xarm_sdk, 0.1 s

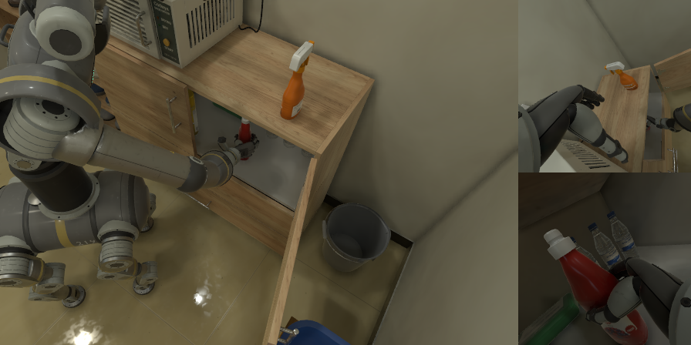R 670 148 609, 15 94 -30, 99 -16 0, 48, tips 14 4 104, 18 65 105, 3 65 105, -10 64 102, -23 61 92. L 494 108 1180, 0 0 -100, -100 0 0, 81, tips 13 10 103, 18 -89 104, 3 -90 105, -11 -90 102, -24 -88 86. Camera 489 -702 1581, 16 56 -81, 98 -20 6
right.set_servo_cartesian([669.7, 148.0, 608.8, -179.6, -72.7, 80.5])
right.set_gripper_position(507)
right.move_thumb(13.7, 4.3, 104.5)
right.move_index(17.7, 64.8, 105.2)
right.move_middle(2.9, 65.1, 105.2)
right.move_ring(-10.4, 63.7, 102.2)
right.move_little(-23.1, 60.9, 92.0)
left.set_servo_cartesian([494.3, 108.2, 1179.9, 179.9, 0.0, -89.9])
left.set_gripper_position(850)
left.move_thumb(12.6, 10.3, 103.3)
left.move_index(17.7, -89.0, 104.3)
left.move_middle(3.4, -89.5, 105.3)
left.move_ring(-10.5, -90.1, 102.1)
left.move_little(-23.6, -87.9, 85.7)

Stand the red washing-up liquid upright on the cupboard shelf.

right.set_servo_cartesian([670.2, 147.8, 609.3, -179.7, -72.7, 80.7])
right.set_gripper_position(550)
right.move_thumb(13.2, 2.9, 104.5)
right.move_index(17.8, 68.8, 105.2)
right.move_middle(2.9, 69.6, 105.3)
right.move_ring(-10.4, 69.2, 102.2)
right.move_little(-23.1, 66.4, 92.0)
left.set_servo_cartesian([494.2, 108.2, 1180.3, 180.0, 0.0, -89.9])
